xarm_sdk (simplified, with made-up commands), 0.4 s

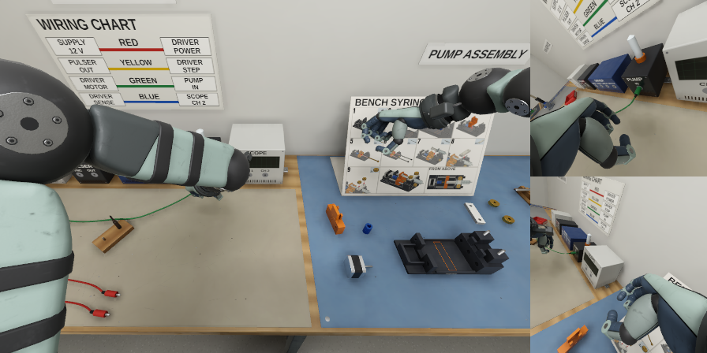R 542 -238 251, -19 40 -90, 90 43 0, 11, tips 14 23 90, 15 56 91, 5 37 63, -9 34 55. L 528 143 108, 19 -11 -98, -50 -86 0, 12, tips 14 -22 90, 14 -56 92, 5 -36 62, -9 -34 55. Base. Head 0 45. Camera 136 -2 569, 70 0 -71, 0 -100 0
right.set_servo_cartesian([541.6, -237.8, 250.5, -180.0, -26.1, 115.6])
right.set_gripper_position(116)
right.move_thumb(14.5, 22.8, 90.2)
right.move_index(14.6, 56.1, 91.4)
right.move_middle(5.1, 36.8, 62.5)
right.move_ring(-8.8, 33.7, 55.4)
left.set_servo_cartesian([527.7, 143.1, 107.9, 180.0, -12.8, -30.2])
left.set_gripper_position(124)
left.move_thumb(13.8, -22.0, 90.1)
left.move_index(14.3, -56.3, 91.8)
left.move_middle(5.2, -36.5, 62.1)
left.move_ring(-8.5, -34.3, 55.1)
base.move(0.0, 0.0, 0.0)
head.move(0.0, 45.1)

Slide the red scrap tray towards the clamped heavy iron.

right.set_servo_cartesian([541.4, -238.9, 250.4, -180.0, -26.2, 115.6])
right.set_gripper_position(121)
right.move_thumb(14.3, 22.3, 90.3)
right.move_index(14.3, 55.3, 91.3)
right.move_middle(5.7, 36.9, 62.3)
right.move_ring(-8.6, 33.7, 55.8)
left.set_servo_cartesian([527.6, 142.2, 108.3, 180.0, -12.8, -30.1])
left.set_gripper_position(123)
left.move_thumb(13.9, -22.1, 90.1)
left.move_index(14.1, -56.9, 91.8)
left.move_middle(5.2, -36.5, 62.3)
left.move_ring(-8.5, -34.3, 55.2)
base.move(0.0, 16.1, 0.0)
